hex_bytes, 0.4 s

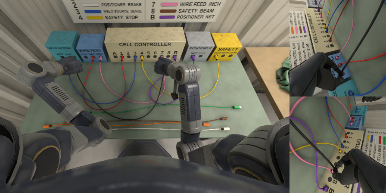R 109 502 422, 33 66 67, -94 14 32, 1, tips 15 38 125, 16 62 127, 7 45 63, -10 43 56, -22 42 51. L -365 498 420, -41 66 63, -90 -16 -41, 2, tips 16 -35 124, 16 -59 126, 7 -45 63, -10 -43 56, -22 -41 51. Base. Head 0 63. Camera 621, 0 89 45, 100 0 0

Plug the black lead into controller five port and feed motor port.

7ECC0794D6327EF5CAFF980080080080080080080080080080080080080080080079F72FA71A4B7D2A64FFF80085981A7EF7A68267FE80E80C802810810800800800800800800800800
